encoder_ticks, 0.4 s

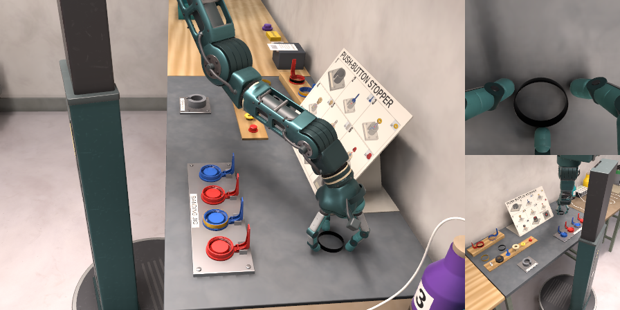R joints 66 29 50 16 -42 154, 311 -463 815, 0 0 -100, -67 75 0, 65, tips 0 -42 153, 36 21 152, -34 20 152. Torso joints 774. Base. Camera -190 -1035 1486, 34 77 -54, 93 -37 5
2795,2383,2616,2234,1573,3800,65,0,-42,153,36,21,152,-34,20,152,774,0,0,2048

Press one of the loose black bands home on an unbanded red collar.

2795,2384,2611,2235,1576,3799,40,0,-27,150,20,12,149,-19,11,149,774,0,0,2048
